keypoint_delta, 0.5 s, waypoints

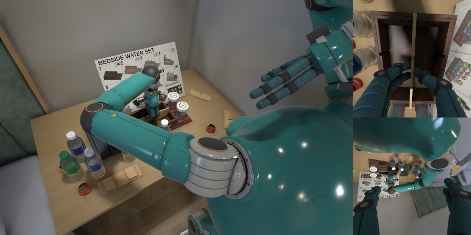R 208 251 325, -62 78 9, -46 -28 -84, 126, tips 0 -75 146, 12 74 147, -12 74 147. L -59 703 631, 0 100 0, -54 0 84, 0, tips 0 9 145, 12 -8 146, -12 -8 147. Base. Camera 775, 6 75 66, 100 -9 0

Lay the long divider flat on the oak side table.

R500500500t500500500i500500500m500500500 L478426494496499506496501506t500488494i500510496m500510496 B500500500
